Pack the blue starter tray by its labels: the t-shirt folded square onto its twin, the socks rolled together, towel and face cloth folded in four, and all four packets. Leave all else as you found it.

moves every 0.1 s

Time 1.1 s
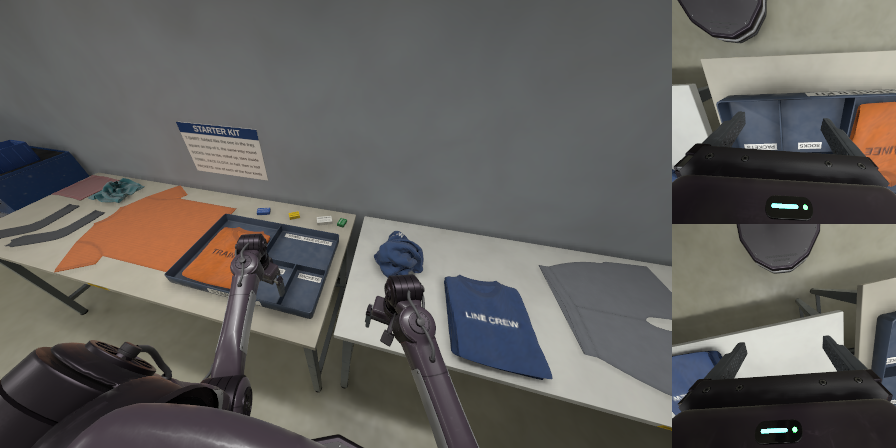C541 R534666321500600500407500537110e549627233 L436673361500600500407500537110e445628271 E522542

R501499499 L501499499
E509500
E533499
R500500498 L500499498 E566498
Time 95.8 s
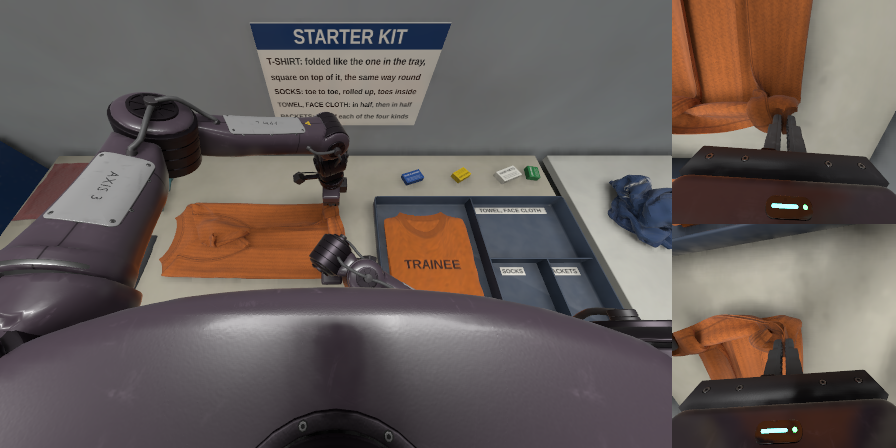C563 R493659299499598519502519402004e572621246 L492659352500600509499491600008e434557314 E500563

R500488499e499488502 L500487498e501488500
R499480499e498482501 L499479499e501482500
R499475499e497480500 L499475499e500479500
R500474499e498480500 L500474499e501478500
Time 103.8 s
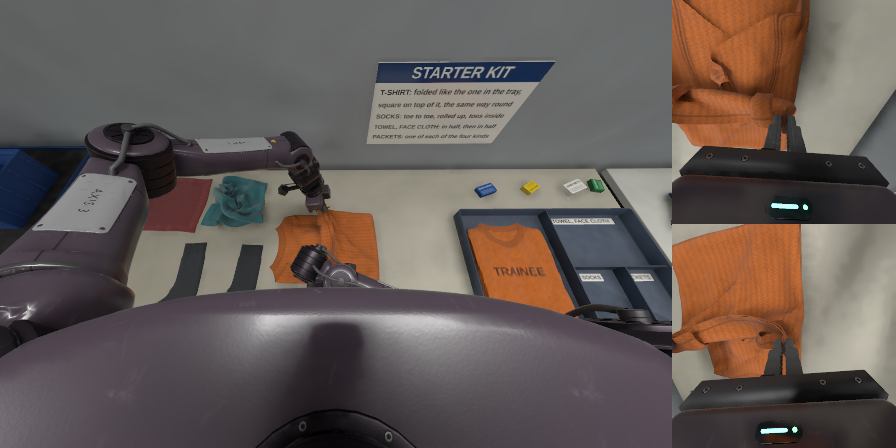C563 R484672298506598520502520402004e563621253 L483672353519598506498495600008e418566310 E500563

B500533500
B500520500
hold
hold
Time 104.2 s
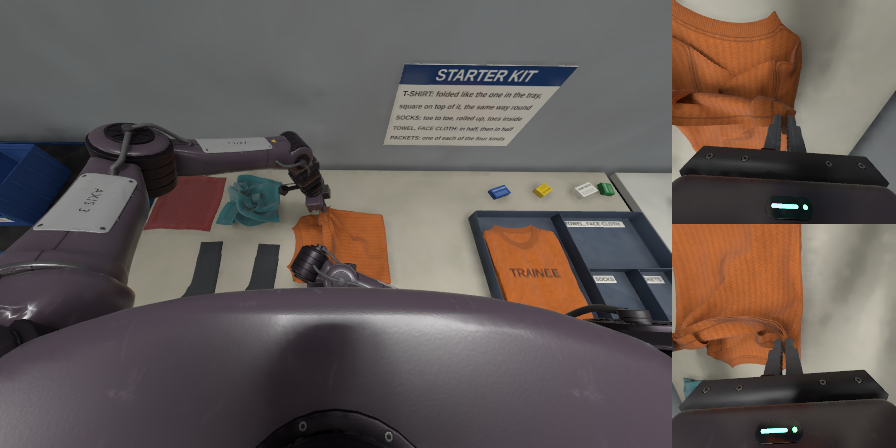C563 R488672298508598520503520402004e571621253 L487672354520598506498495600008e426566310 E500563

hold
hold
hold
L493500499
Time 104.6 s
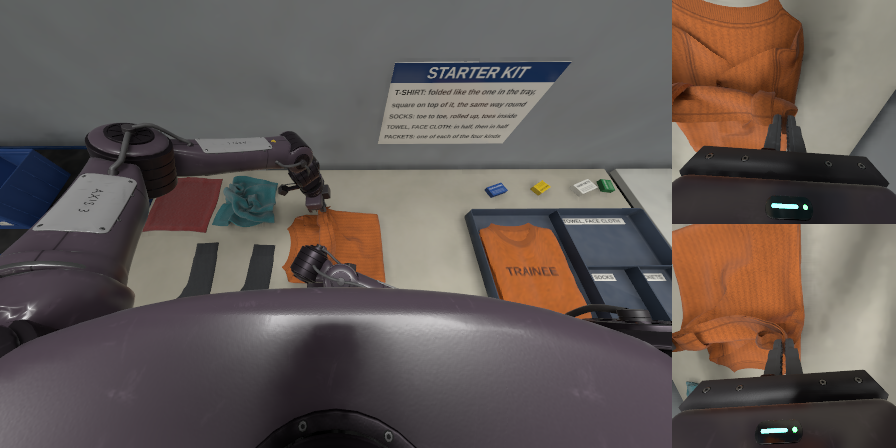C563 R485672298506598520502520402004e564621253 L484672354519598506498495600008e418566310 E500563

hold
hold
hold
hold
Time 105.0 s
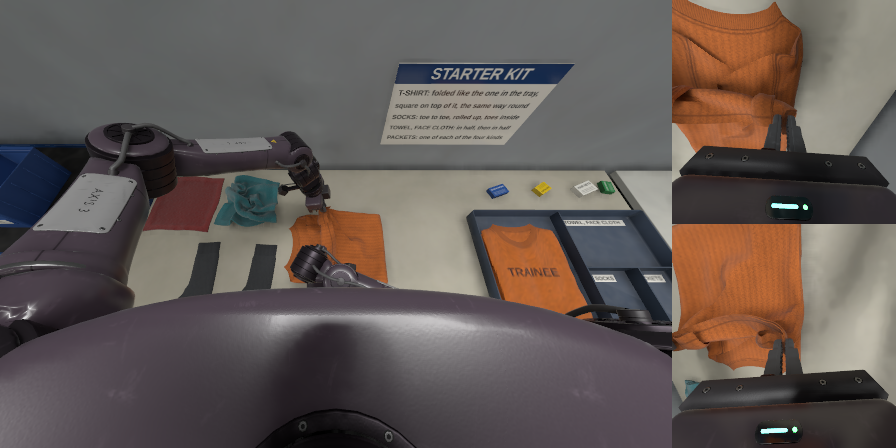C563 R486672298507598520503520402004e566621253 L485672353520598506498495600008e421566310 E500563

hold
R497504499500500499500 L496504499500500498500
R493510499499500498500 L493510499499500496500
R490517498498500497500 L489517499498500494500
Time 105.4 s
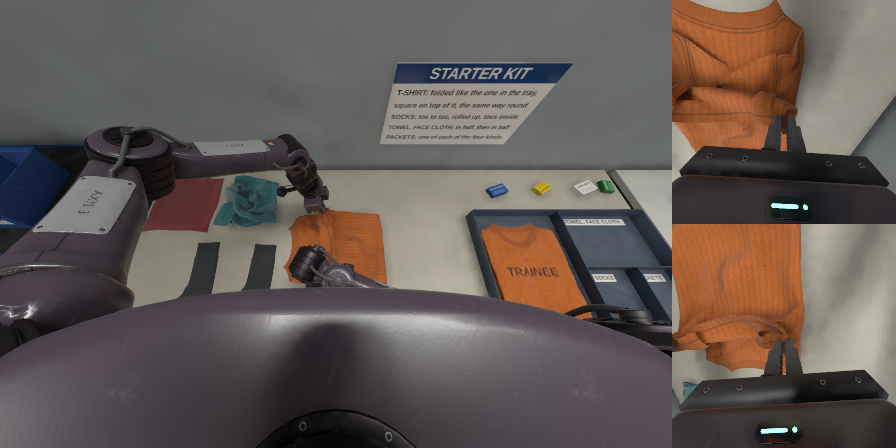C563 R485673298508598519503519402004e564621254 L484673353521598505498495600008e419567309 E500563

R488521498498501497500 L487521500498500493500
R488523499498501496500 L487523499497500492500
R488522499497500496500 L488523499498500492500
R488522498497500495500 L488522499499500492500
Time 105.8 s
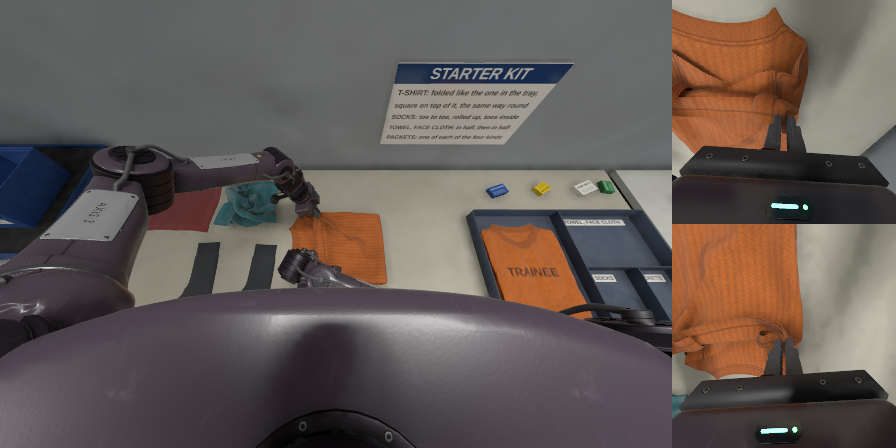C563 R480684298514598515503515401004e555622255 L478684354533594501498500600008e416574306 E500563

R488522499497501495500 L489521498500500492500
R490518499497501496500 L490517498500500493500
R494512499498500497500 L493512499500500495500
R498505499499500499500 L497505499
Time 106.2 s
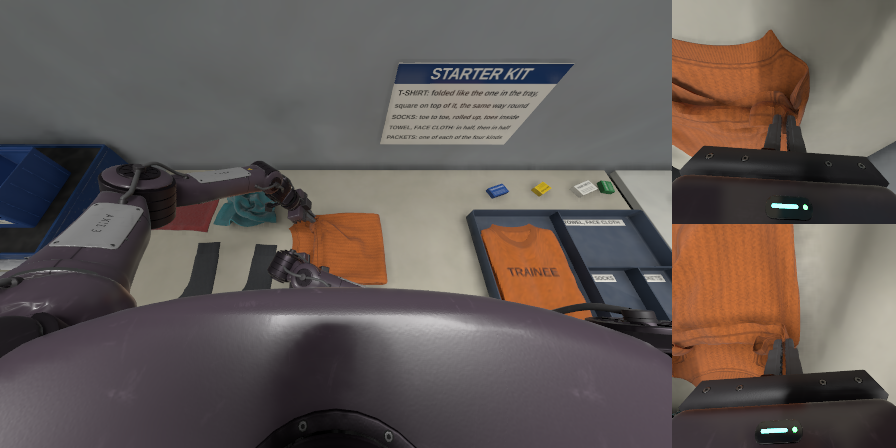C563 R475692298522597511503510401004e546621257 L474692353543590501498500600008e415580303 E500563

R500501499 L501501498
hold
hold
hold
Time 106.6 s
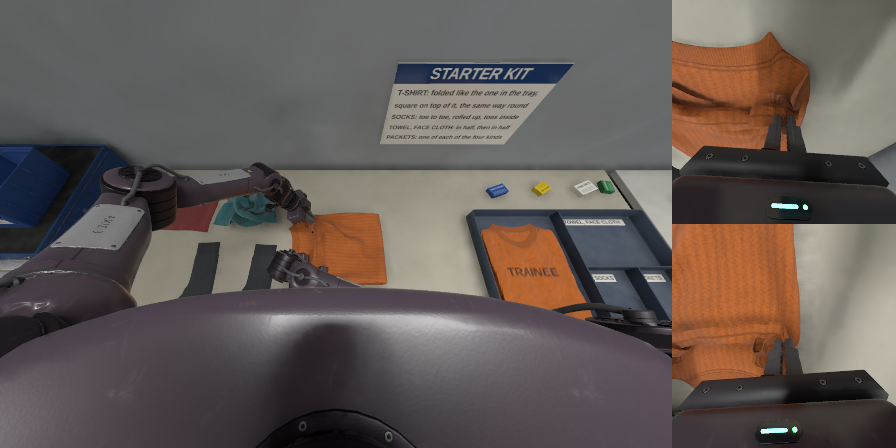C563 R475693298521597510503510401004e545621257 L474693353543590501498500600008e415580302 E500563

hold
R501499499
R502499499
hold
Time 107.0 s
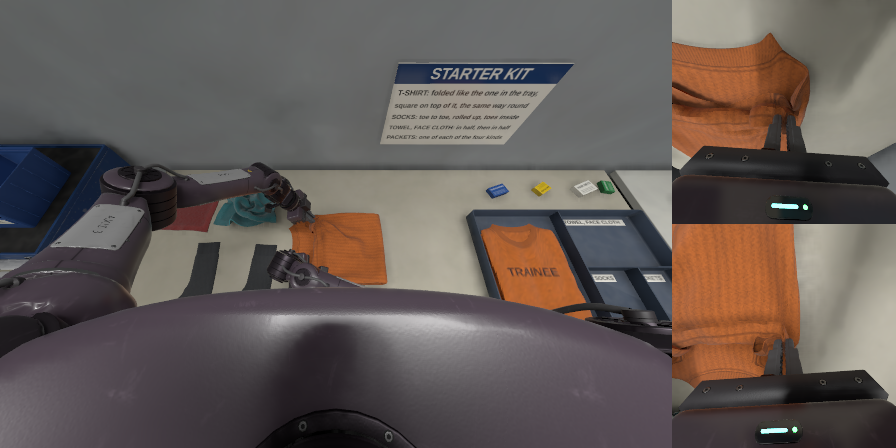C563 R475693298521597510503510401004e545621257 L474693353543590501498500600008e415580302 E500563

hold
hold
R500497497 L500497501
R498495495 L498495503
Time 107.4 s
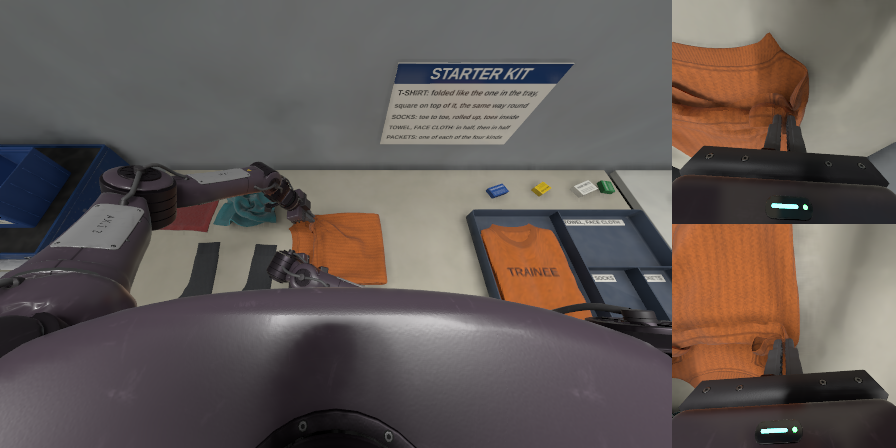C563 R475692297521597510503510401004e545621257 L473692354543590501498500600008e415580302 E500563

R496496495 L496495503500500498500
R494497496 L494497501500500495500
R492500498 L492500500500500493500
R491502499 L491503499501500492500
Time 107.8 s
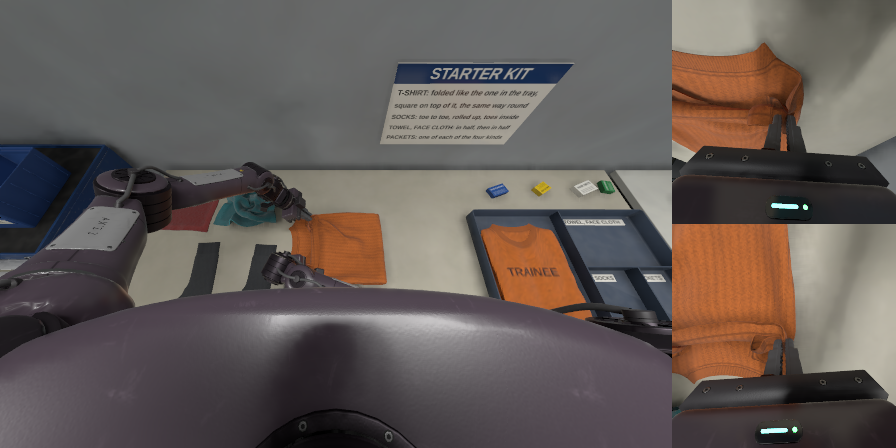C563 R471692296521597510503510401004e543621257 L470692355550586501498500600007e413580301 E500563

R492503499 L492504499501500492500
R495504499 L494503498500500494500
R498502499 L497501499
hold
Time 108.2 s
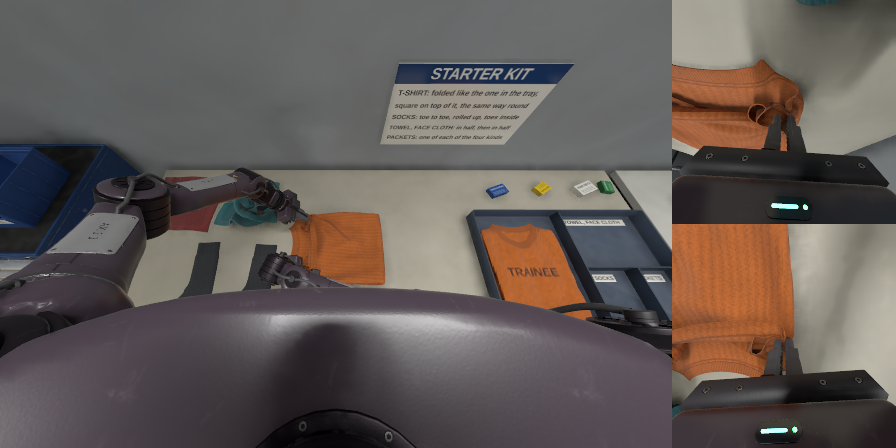C563 R470693296521597510503510401004e540620257 L468693355556583501498500600007e412583299 E500563

hold
hold
hold
hold
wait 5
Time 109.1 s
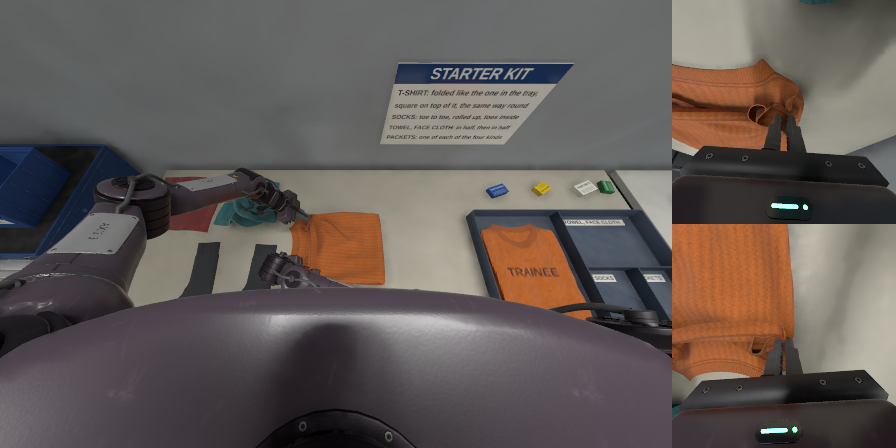C563 R470693296521597510503510401004e540620257 L468693355556583501498500600007e411583299 E500563

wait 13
R500500499500500500508 L501499499500500500505
hold
R501499499
hold
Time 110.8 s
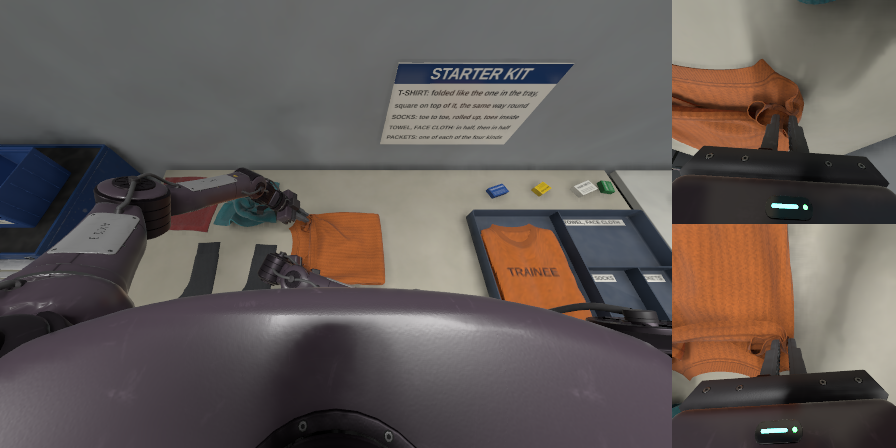C563 R469693296521597510503510401012e540620257 L468693355556583501498500600012e412583299 E500563

R501499499500500500514 L501499498500500500513
R500499499500500502500 L498499498500500501500
R498498499501500506500 L494498499500500504500
R496494500501499510500 L488496499500500507500
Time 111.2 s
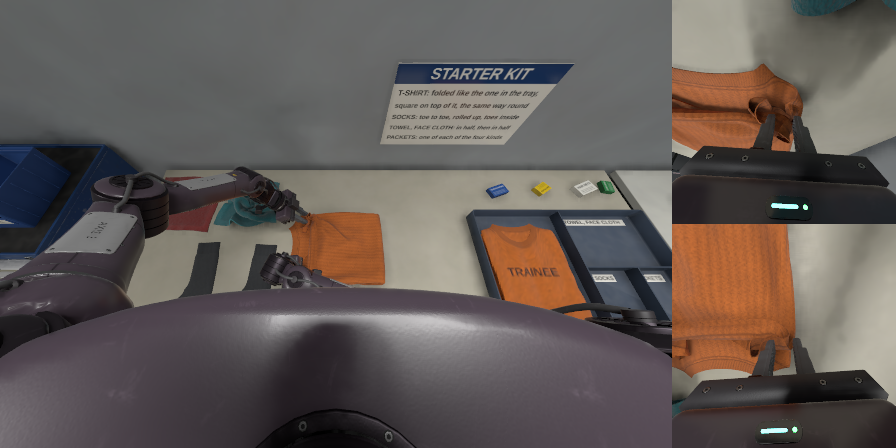C563 R469693296516598511503511401025e542621256 L466693355553585501498500600025e411582299 E500563

R493489501502499513500 L484494498500500509500
R496486500502499510500 L488490499500500511500
R502484500503500505500 L496487498500500513500e502482510
R508482501503500503500 L502483498500500514500
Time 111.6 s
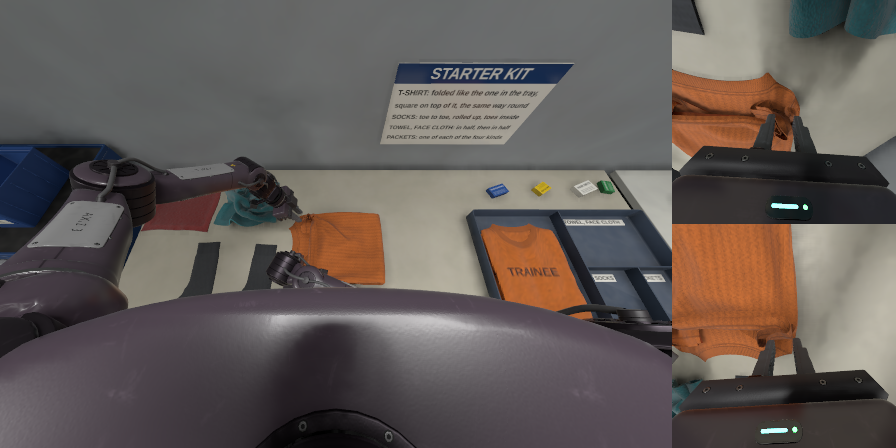C563 R468686297503599515502514401025e548622253 L462689355538593501498500600025e409575302 E500563

R514481501503500502504 L506479498500500515504
R519478501503500502500 L510474498500500515500
R523476501503500502505 L514471497500500515505
R524478500502500501500 L515474496500500512500
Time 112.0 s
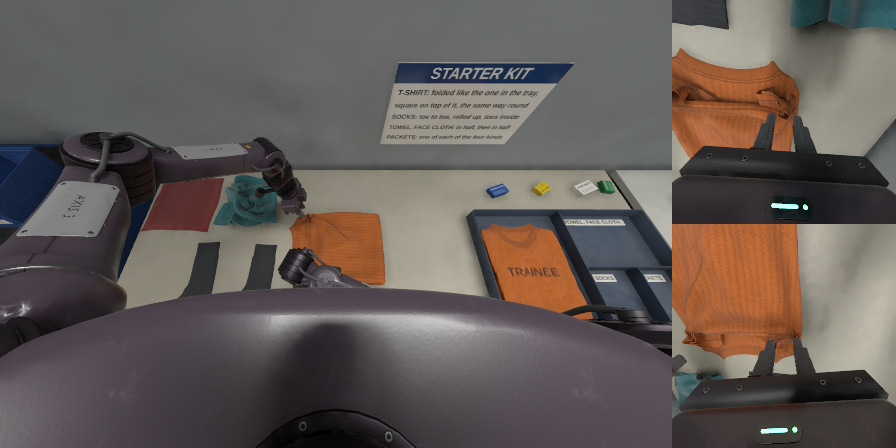C563 R475678297500598518502518402025e558622252 L465679354519598501498499600025e413567306 E500563

R520483499502500501500 L514479497500501509500
R512490499 L508487498499500506500
R505496500 L503494499
hold
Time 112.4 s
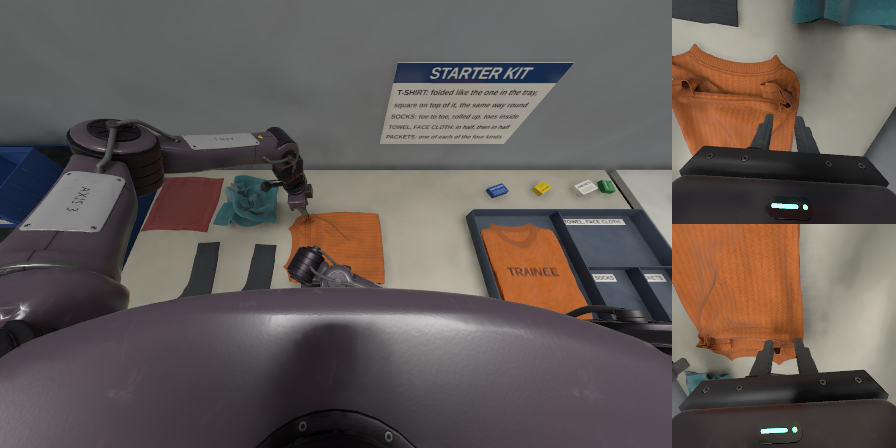C563 R480673298499598520501520402030e563622251 L468673354509600500498500600030e417564309 E500563

hold
hold
L501499498
hold
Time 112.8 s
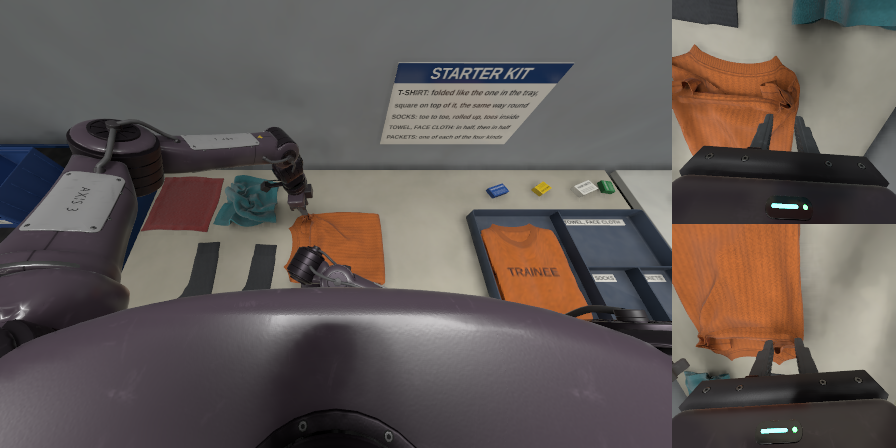C563 R480673298499598520501520402030e564622251 L469673353510600500498500600030e417564309 E500563

hold
hold
hold
B500495501
B500484501
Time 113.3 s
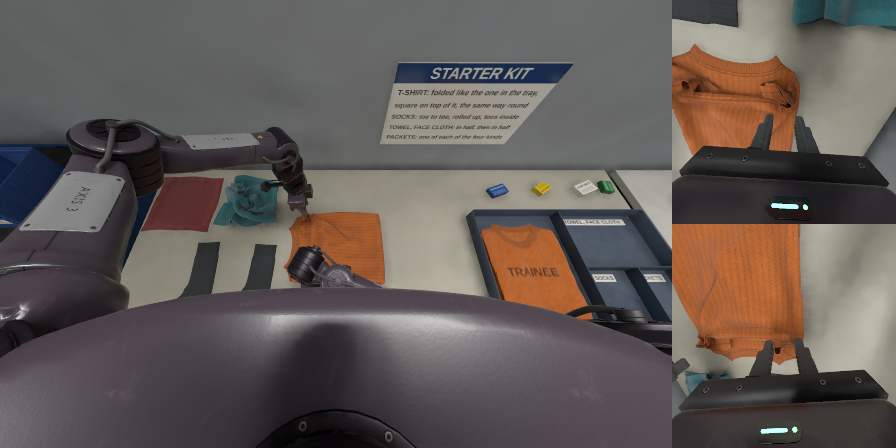C563 R480673298499598520501520402030e564622251 L469673354510600500498500600030e418564309 E500563

B500470501
B500458501
B500450502
B500446502
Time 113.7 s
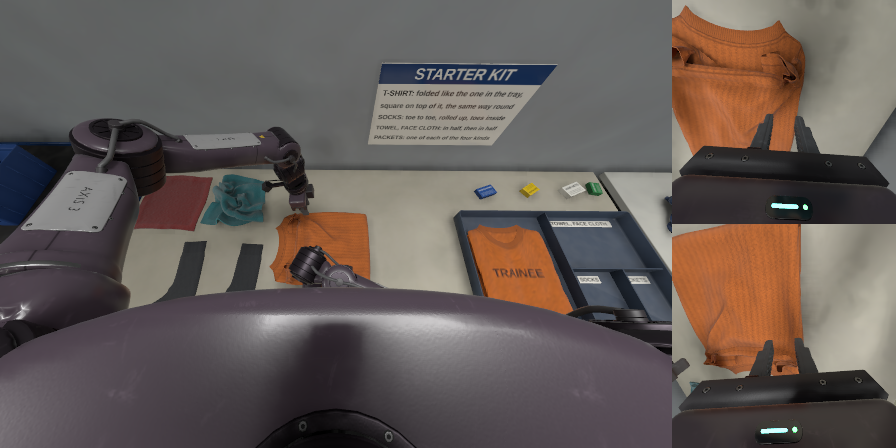C563 R481673298499598520501520402030e566622251 L470673354510600500498500600030e419564309 E500563

B500446502
B500451502
B500460502
B500472502
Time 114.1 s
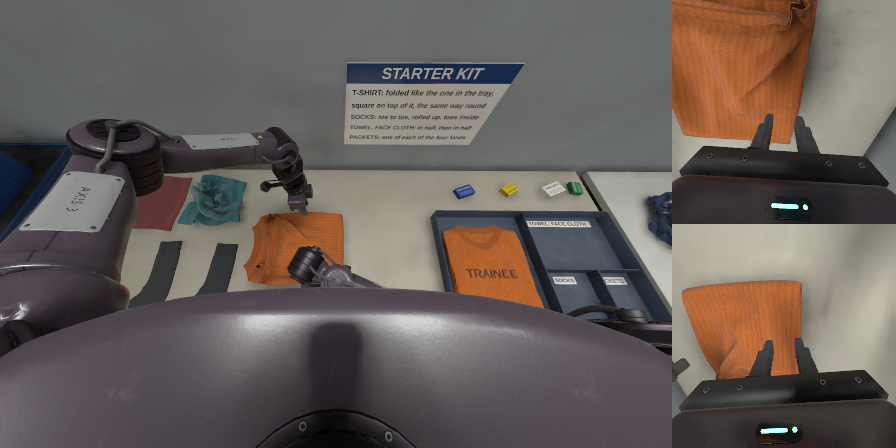C563 R479673298499598520501520402030e562622251 L468673354509600500498500600030e415564309 E500563

B500486501
hold
hold
hold
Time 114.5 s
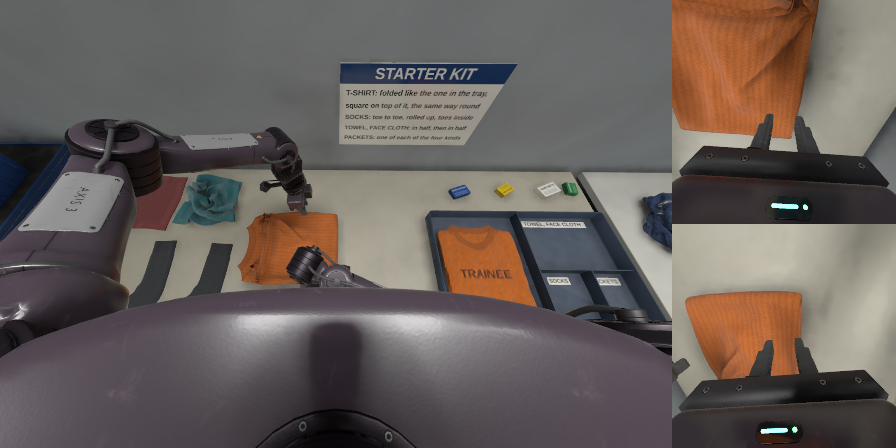C563 R479673298499598520501520402030e563622251 L468673354510600500498500600030e416564309 E500563

hold
hold
L504499499
hold
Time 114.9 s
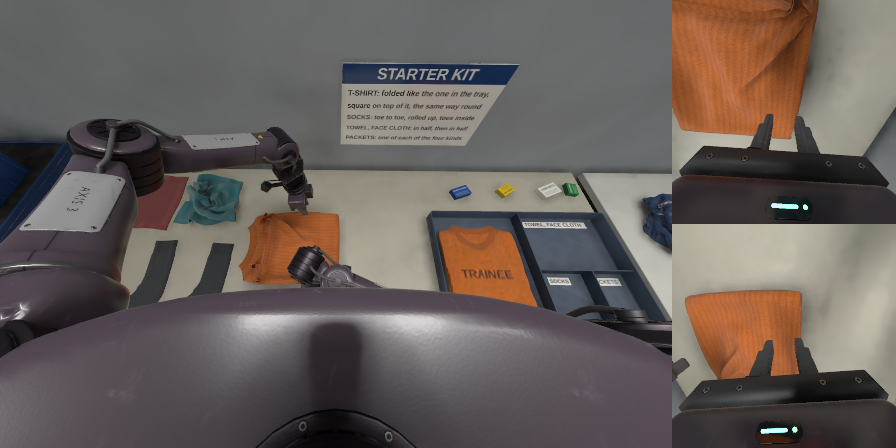C563 R480673298499598520501520402030e564622251 L469673354510600500498500600030e417564309 E500563

hold
hold
R501499499500503501500 L502499499500503500500
R503498499500506502500 L505498499500507501500
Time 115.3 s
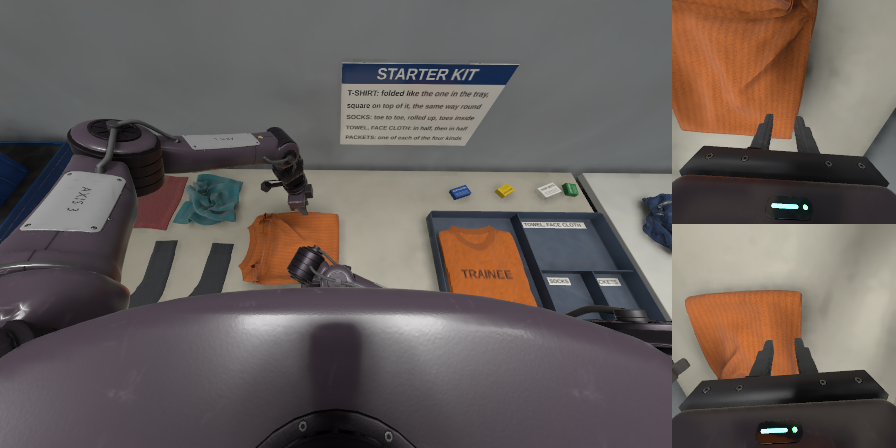C563 R480673298499598520500520402030e564622251 L469673354510600500500500600030e418564309 E500563

R505498500500510503500 L508497499501511502500
R506498500500513503504 L509497499501514503503
R506497500500514503500 L509497499500516503500
R505497500500514504500 L509496499500516503500
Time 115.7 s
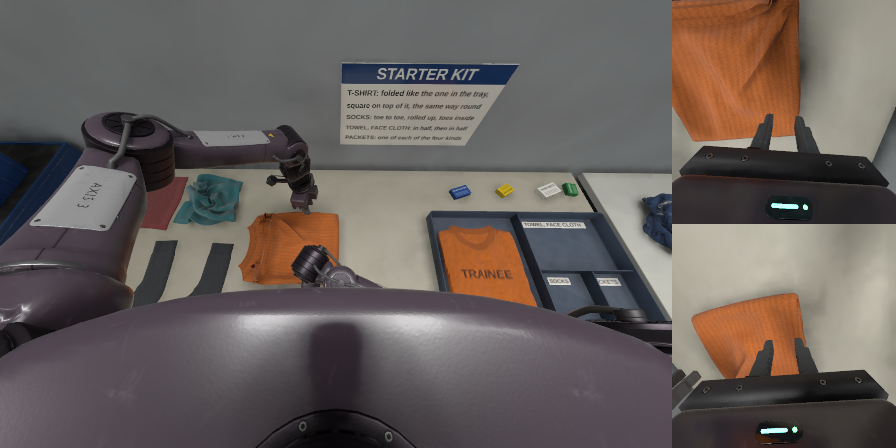C563 R482672298498598520481519404030e565622250 L472672354506600499520500598030e423562311 E500563

R504497500499514504500 L508496499501516503500
R504497500499514503500 L508497499501516502500
R504497500500514503500 L509497499500515502500
R505498500500514504504 L508497500500515503505
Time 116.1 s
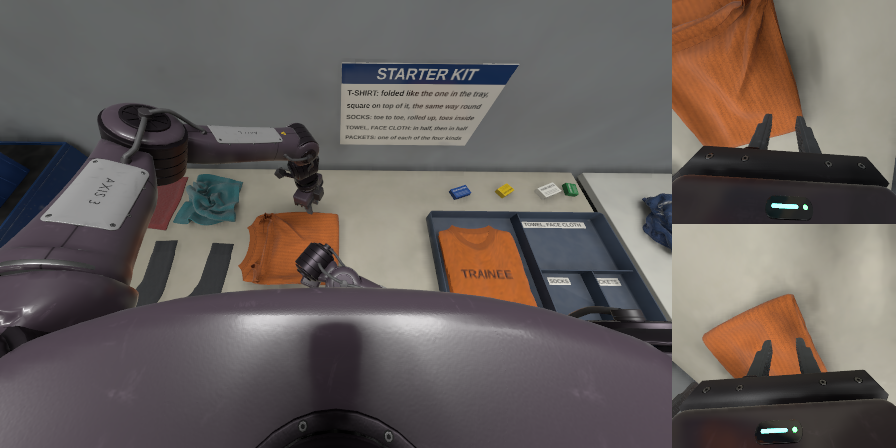C563 R484671299497598519460517410034e566622249 L476671354502600498542501591033e429560313 E500563

R505498500500514504500 L508497500501516503500
R505497500500514503500 L508496499501516502500
R504497500500514503500 L508497498500515502500
R503497500499514504500 L507497499500515503500
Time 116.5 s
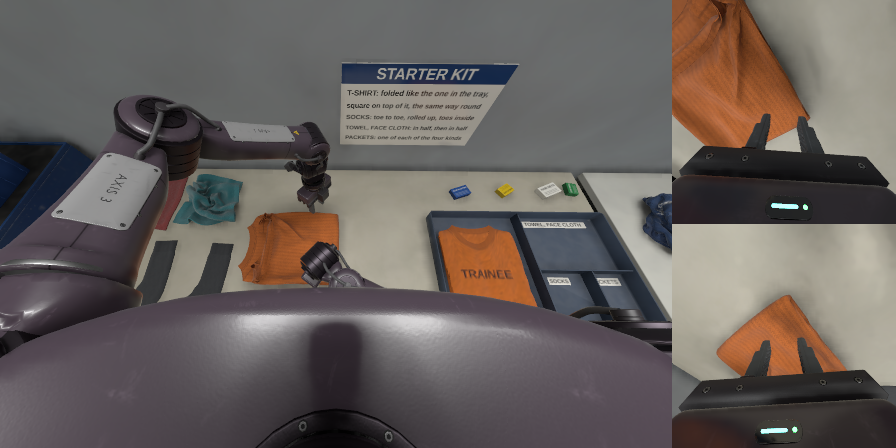C563 R486670299496598520441514421038e567621248 L479670354498600499563502578038e434558314 E500563

R503497500499514504500 L507497500500515503500e519494501
R503497499498514503504 L507496500500515502504
R504497500497514503500 L507496499500514502500
R503497500496514503500 L507497499499514502500
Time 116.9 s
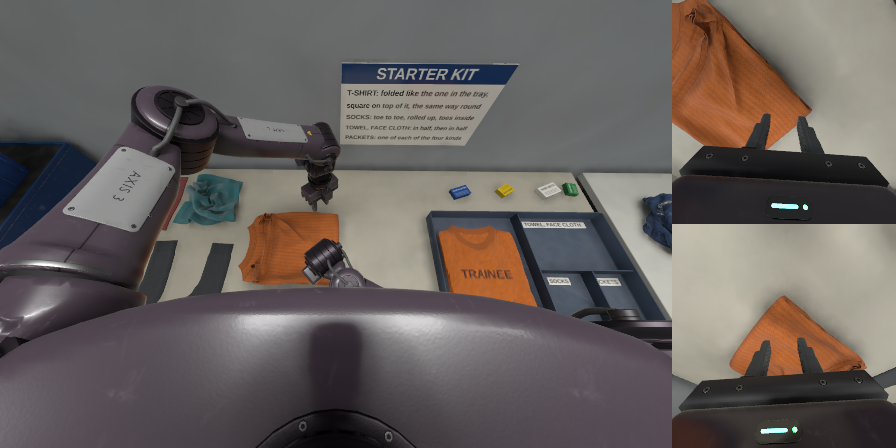C563 R487669299495598518426508433038e567622245 L482669354494600499577505564038e441556314 E500563

R503497500495515503500 L507497499499514502500e512505499
R503497499495515503500 L507497499499514502500
R503497500495514503500 L506497498498513501500
R502497500495514503505 L506496500499513502504
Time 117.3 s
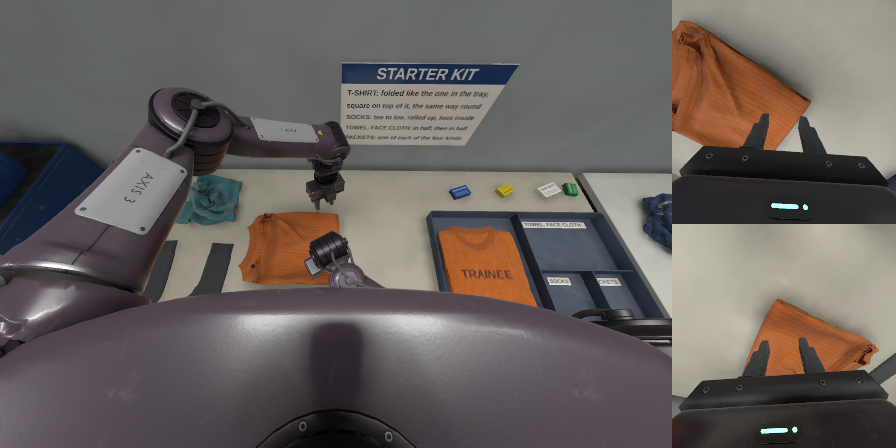C563 R488668300493599511412499453042e563623242 L485668355491600499590508544042e446556314 E500563

R503497500495515503500 L506497499499514502500e512502498
R503497499495515503500 L506497499499514502500e510506498
R502497500495514503500 L506497499499514502500e509506497
R502497500495514503500 L506496499499514502500
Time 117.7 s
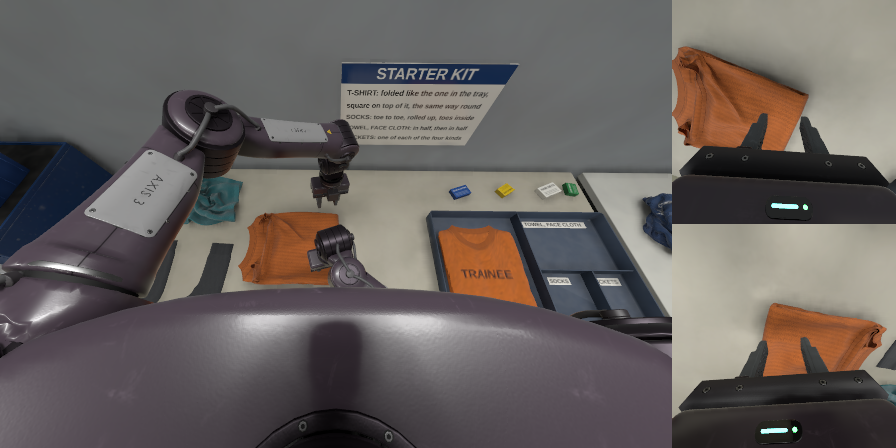C563 R490667300490599505404491475047e559623239 L488667355488599499597512523046e450557313 E500563

R502497499495514503500 L506497499498513502500
R502497499496514503503 L506497499498513501504e511505498
R502497500497512503500 L505497499499511501500e507506498
R501498500497508502500 L502498499500508501500
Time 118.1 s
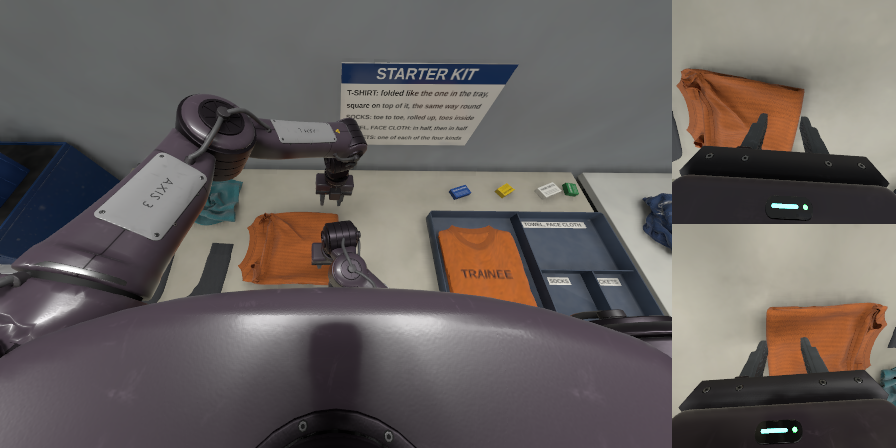C563 R491666301486599501401486495047e556623236 L491666355486599499599514504048e454558313 E500563

R500499499498504501500
hold
hold
hold
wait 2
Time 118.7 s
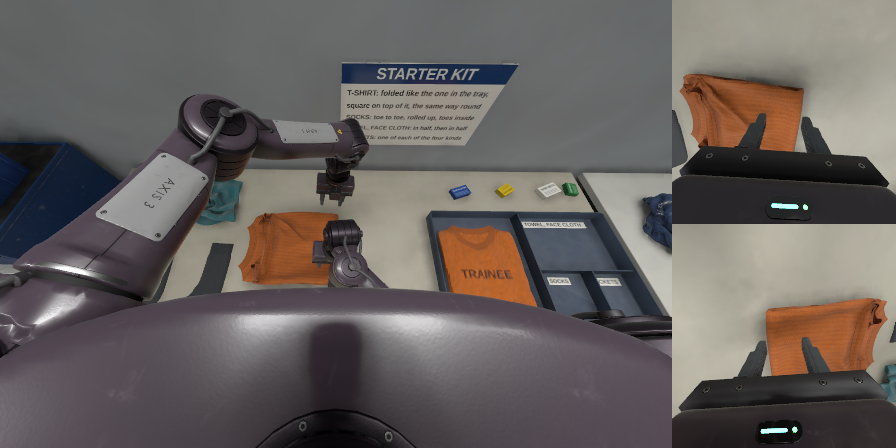C563 R491666301485599499401485499050e556623235 L491666355485599500599515501050e454558313 E500563

R500501499 L500501499
R500507499e499508504 L500507499e503509499
R499515499e499517504 L500514498e503517499
R499521499e499521501 L499521498e503523499
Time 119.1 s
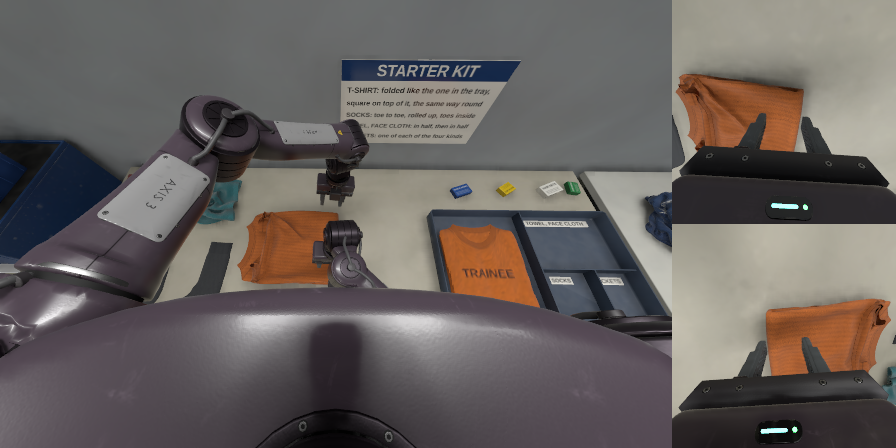C563 R491666301485599499401485499050e556623236 L491666355485599500599515501050e454558313 E500563

R500525499e496521498 L499525499e504526498
R500525499e497520498 L499524499e504526498
R500521499e498520500 L500520499e503523499
R500519499e499520501 L500519498e502521499
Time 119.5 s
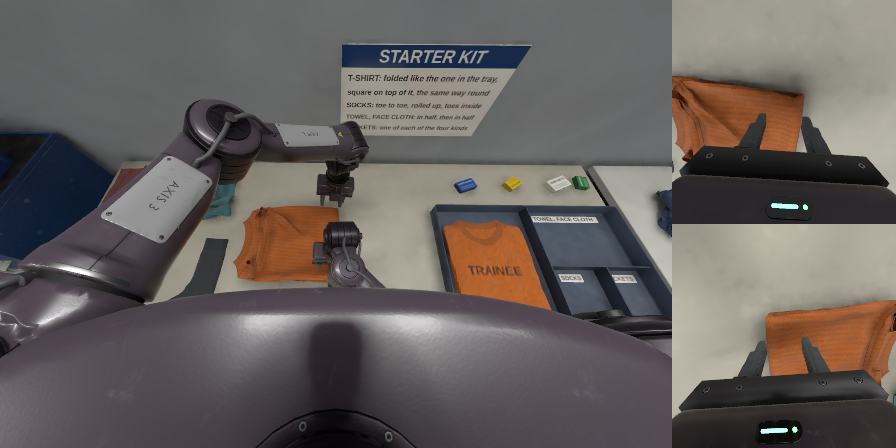C563 R491667301485599499401485499050e555623235 L491667355485599500599515501050e455559312 E500563

R500519499e499520501 L500519498e502521499
R500518499e499520501 L500518499e502521499
R499518499e499520501 L500517499e502521499
R499515499e501520504 L499514499e500518500
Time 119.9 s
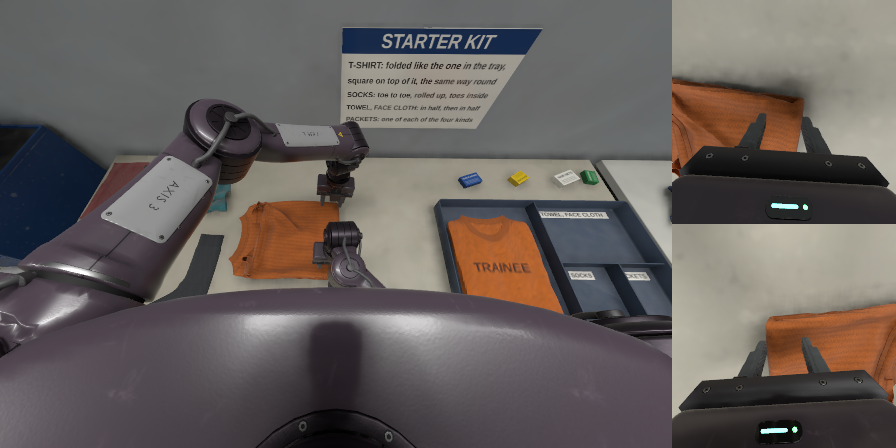C563 R491667301485599499401485499050e555623235 L491667355485599500599515501050e455559312 E500563

R500507499e502515505 L499507499e500511501
Re501506503
hold
hold
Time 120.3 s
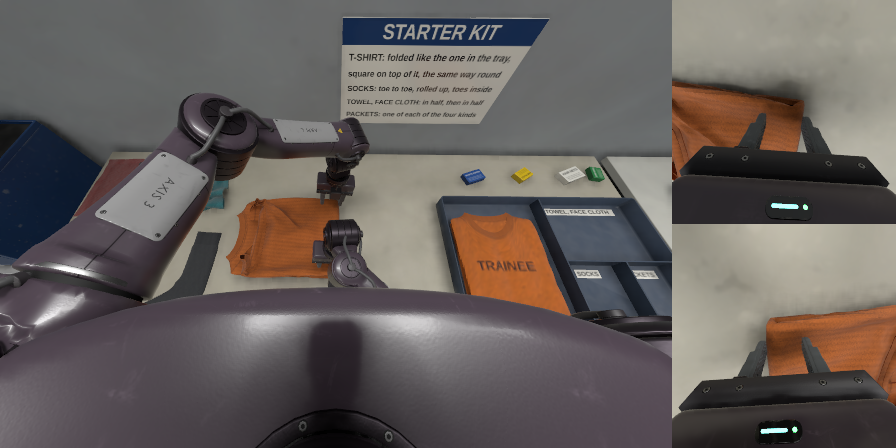C563 R491665301485599500401485499050e556623236 L491665355485599500599515501050e454557313 E500563

hold
R501507500 L501507498
R503514501 L503514497
R504516500 L504516496e509520495
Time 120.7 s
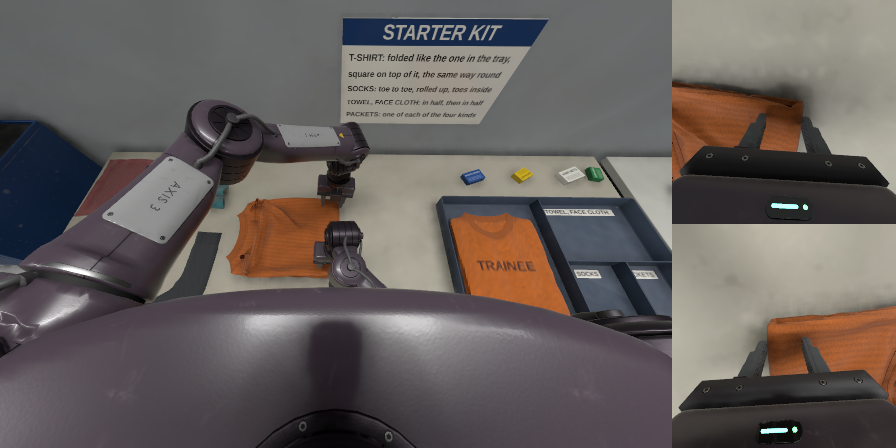C563 R491668301485599499401485499050e554623234 L492668355485599500599515501050e456560312 E500563

R504515500501501499500 L503514497
R502509500 L501508498
L500502499500501500500
L500500498
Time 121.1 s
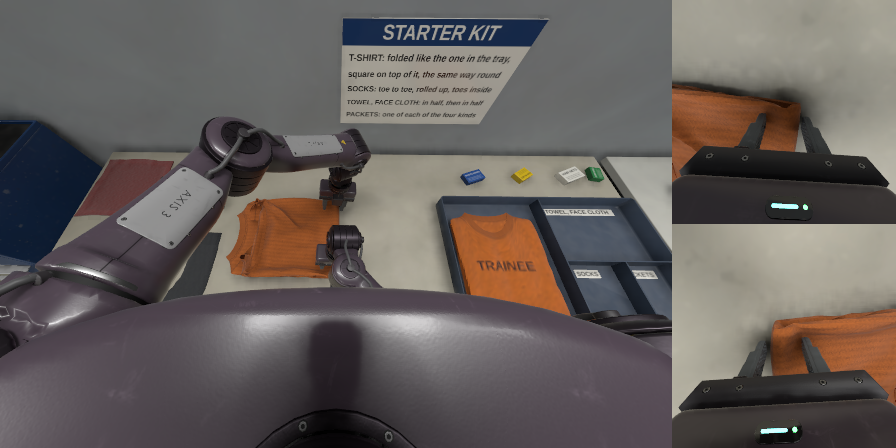C563 R493673301486599500401486500050e553623232 L493673355485599500599515500050e458565311 E500563

L500499498500500500500
R500500499
R500501499 L500500499
L499501499
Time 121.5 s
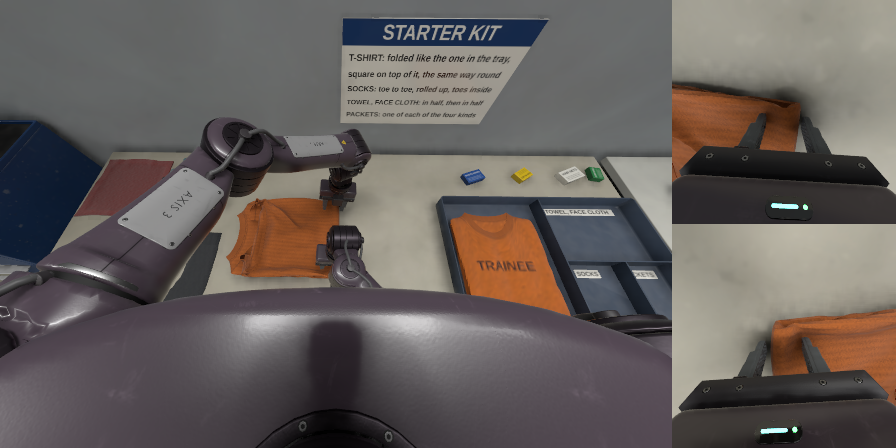C563 R493673301486599500401486500050e553623232 L493673355485599500599515500050e458565311 E500563

R500501499 L499501498
R500501499 L499501499
R500501499
R500501499
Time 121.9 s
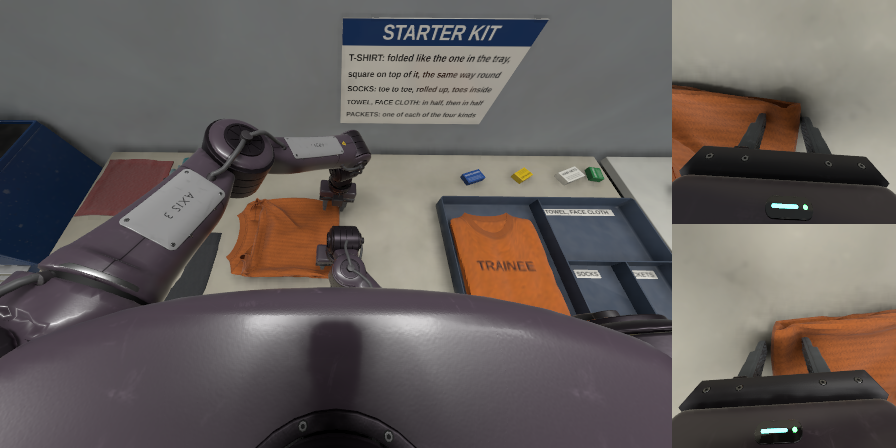C563 R493673301486599500401486500050e553623232 L493673355485599500599515500050e458565311 E500563

R500501499
L500501499
R500501500
L499500498
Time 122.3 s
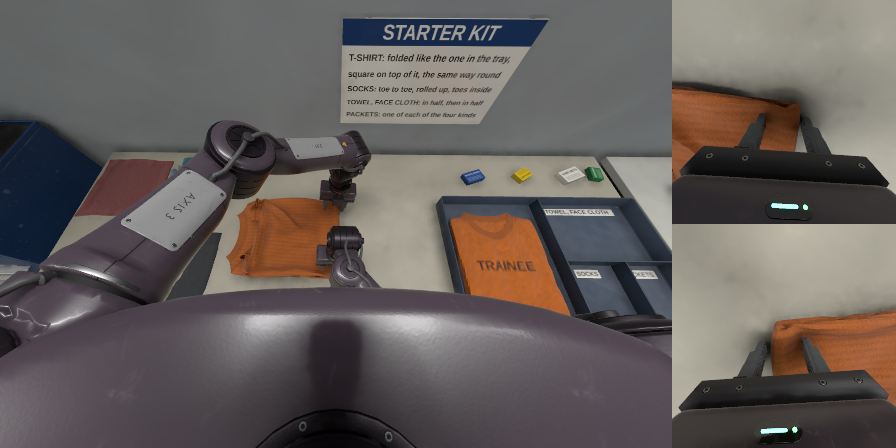C563 R493674301485599500401485500050e552623231 L493674355485599500599515500051e459566310 E500563

hold
R500501499500500500500 L499500499
L500501499
R500500499500500500493 L500501498500500500493
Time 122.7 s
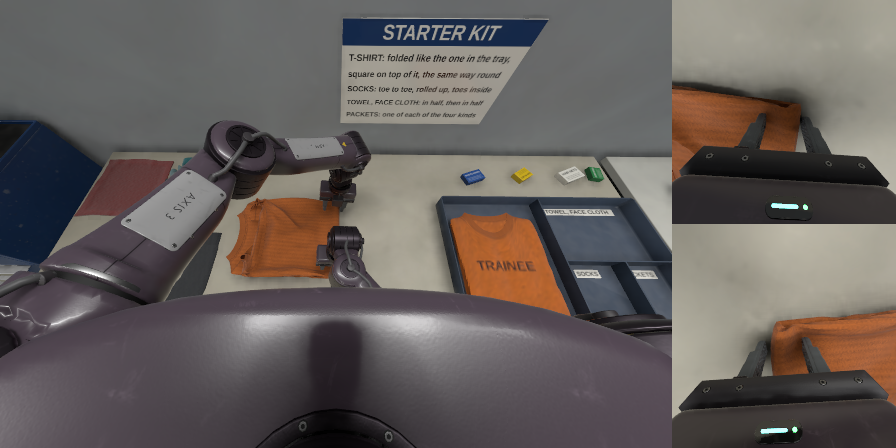C563 R493674301485599500401485500050e552623231 L493674355485599500599515500051e459566310 E500563

R498500499500500501500 L498500498500500501500
R496501499500500503486 L496500499500500503485
R496501499500500503500 L495500499500500503500
R497500499500500503490 L495500498500500503480
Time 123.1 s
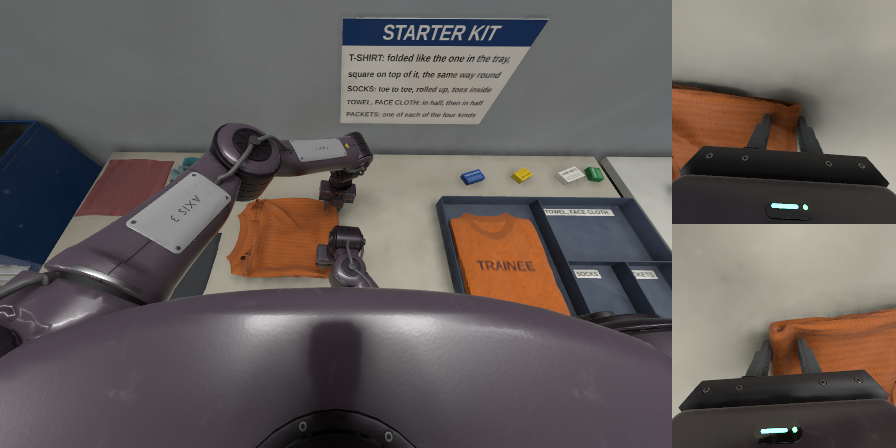C563 R491674302481598500402481500030e549622228 L491674355481598500598519500031e461566310 E500563

R496501499500500503490 L495500498500500503500
R496502499500500503493 L495501499500500503490
R495501499501500503500 L495501499500500504500
R495501499500500503490 L495501499500500504492
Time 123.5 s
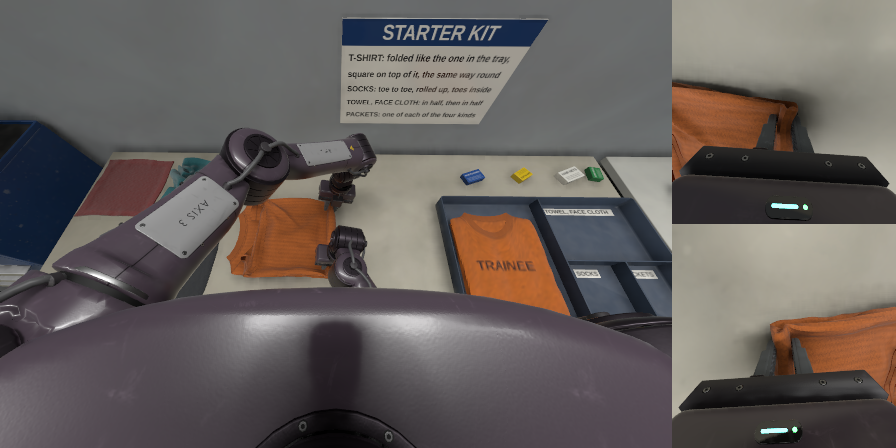C563 R490674302477597500403477500022e544621224 L490674355477597500597523500021e464567309 E500563

R495502499500500503490 L495501498500500503500
R495502498500500503493 L494501498500500503493
R496502498500499501493 L495501499500500502493
R498503498500499500495 L497502498500500501495
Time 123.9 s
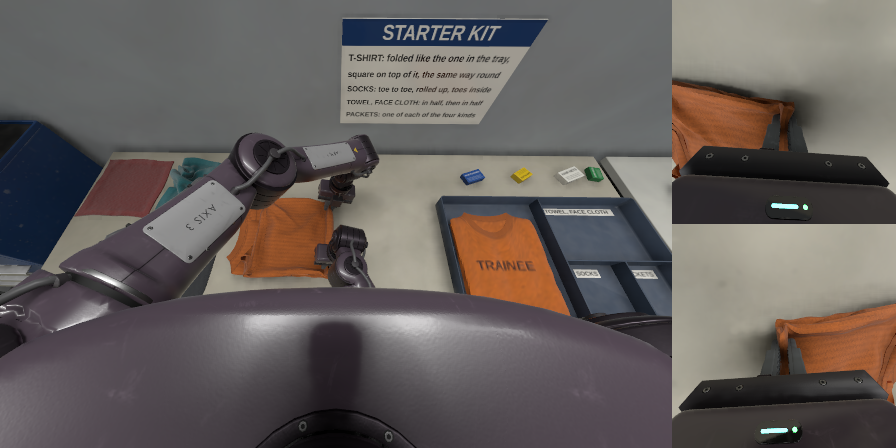C563 R488674302473596500404473499009e540620222 L488674355472596500596528500008e467568307 E500563

R499503498499500500495 L498502498500500500495
hold
R499502498 L499502498
hold
L499501498
hold
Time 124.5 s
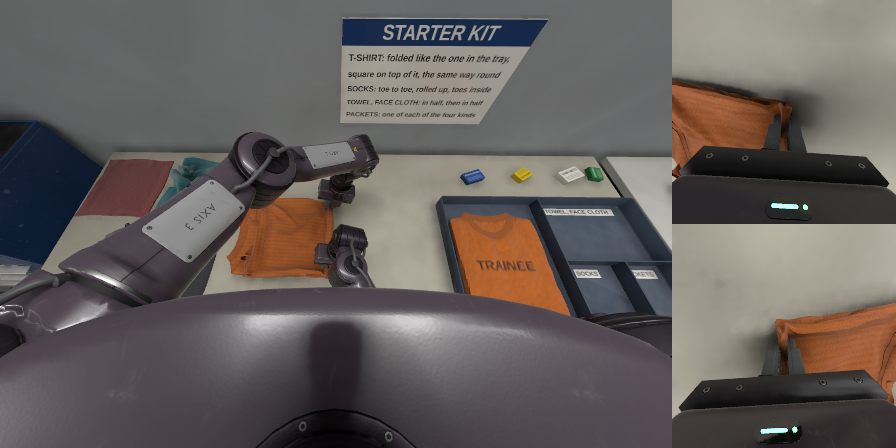C563 R488673302472596500404472500008e540620222 L488673355472596500596528500008e466568307 E500563

hold
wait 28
R499502498 L498501498
R496498497501500500500 L495499498500500499500
R492494497 L491494498501500497500
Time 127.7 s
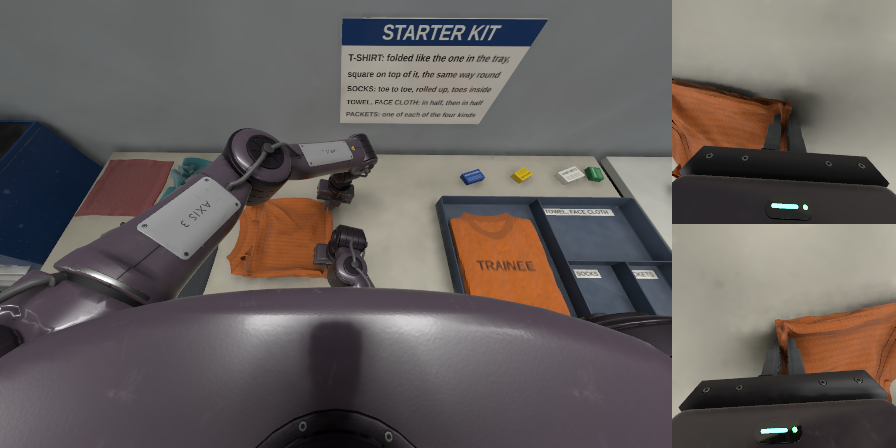C563 R487672302472596501404472500008e540620222 L487673355473596500596527500008e464567308 E500563

R487490498502500501500 L486488499501500495500
R483485499503500502500 L483483500501500494500
R483482499503500502500 L482481499502500494500
R484482499503500503500 L483481499502500494500
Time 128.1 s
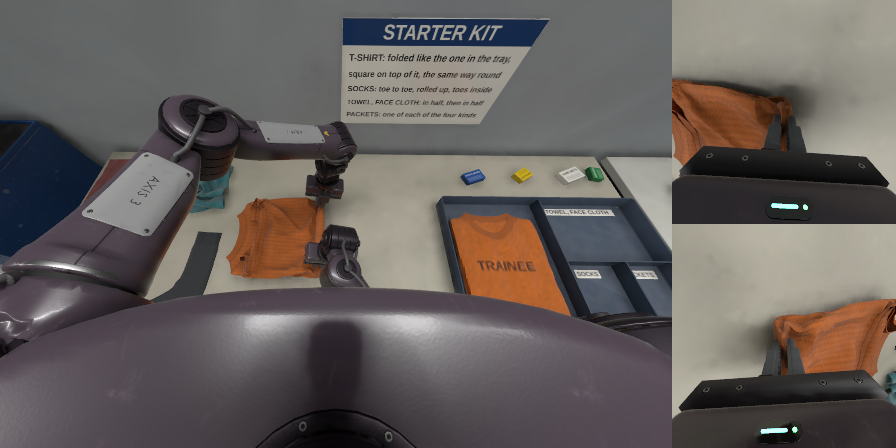C563 R481666301470595505405470499008e542621224 L481666354481598502598519501008e448558314 E500563

R484482499504500503500 L484482499502500494500
R484482499503500503500 L484483499502500494500
R487486499502500502500 L487486499501500495500
R491490499502500502500 L491489499500500497500
